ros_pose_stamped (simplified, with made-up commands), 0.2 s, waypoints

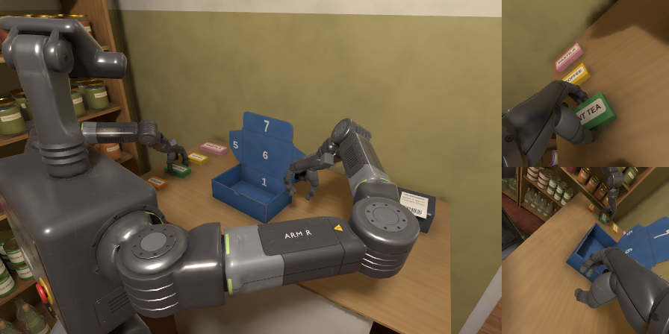R 503 -166 1005, 0 0 -100, -14 99 0, 32, tips 15 23 124, 24 70 125, 6 70 125, -10 41 66, -21 39 60. L 478 397 881, 0 0 -100, -98 -18 0, 54, tips 15 -9 124, 24 -77 126, 6 -79 125, -10 -41 66, -21 -39 60. Base. Camera -101 -500 1469, 66 57 -49, 66 -75 1
right_pose: {position: {x: 0.5030, y: -0.1661, z: 1.0045}, orientation: {x: 0.069, y: -0.998, z: 0.001, w: 0.001}}
right_gripper: {position: 0.0318}
right_thumb: {thumb_x: 0.0151, thumb_y: 0.0234, thumb_z: 0.1242}
right_index: {index_x: 0.0239, index_y: 0.0703, index_z: 0.1250}
right_middle: {middle_x: 0.0064, middle_y: 0.0700, middle_z: 0.1251}
right_ring: {ring_x: -0.0102, ring_y: 0.0405, ring_z: 0.0658}
right_little: {little_x: -0.0213, little_y: 0.0389, little_z: 0.0598}
left_pose: {position: {x: 0.4780, y: 0.3971, z: 0.8813}, orientation: {x: 0.767, y: -0.641, z: 0.002, w: 0.001}}
left_gripper: {position: 0.0540}
left_thumb: {thumb_x: 0.0149, thumb_y: -0.0092, thumb_z: 0.1245}
left_index: {index_x: 0.0238, index_y: -0.0771, index_z: 0.1257}
left_middle: {middle_x: 0.0063, middle_y: -0.0794, middle_z: 0.1253}
left_ring: {ring_x: -0.0101, ring_y: -0.0406, ring_z: 0.0657}
left_little: {little_x: -0.0212, little_y: -0.0392, little_z: 0.0597}
base: {forward: 0.0000, left: 0.0000, turn_left: 0.000}

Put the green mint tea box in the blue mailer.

right_pose: {position: {x: 0.5028, y: -0.1660, z: 1.0046}, orientation: {x: 0.069, y: -0.998, z: 0.001, w: 0.001}}
right_gripper: {position: 0.0319}
right_thumb: {thumb_x: 0.0153, thumb_y: 0.0233, thumb_z: 0.1238}
right_index: {index_x: 0.0238, index_y: 0.0703, index_z: 0.1250}
right_middle: {middle_x: 0.0057, middle_y: 0.0701, middle_z: 0.1251}
right_ring: {ring_x: -0.0103, ring_y: 0.0406, ring_z: 0.0658}
right_little: {little_x: -0.0209, little_y: 0.0388, little_z: 0.0598}
left_pose: {position: {x: 0.4781, y: 0.3970, z: 0.8813}, orientation: {x: 0.767, y: -0.641, z: 0.002, w: 0.001}}
left_gripper: {position: 0.0369}
left_thumb: {thumb_x: 0.0159, thumb_y: -0.0202, thumb_z: 0.1235}
left_index: {index_x: 0.0238, index_y: -0.0750, index_z: 0.1247}
left_middle: {middle_x: 0.0063, middle_y: -0.0743, middle_z: 0.1243}
left_ring: {ring_x: -0.0101, ring_y: -0.0406, ring_z: 0.0636}
left_little: {little_x: -0.0212, little_y: -0.0392, little_z: 0.0577}
base: {forward: -0.0001, left: -0.0002, turn_left: 0.000}
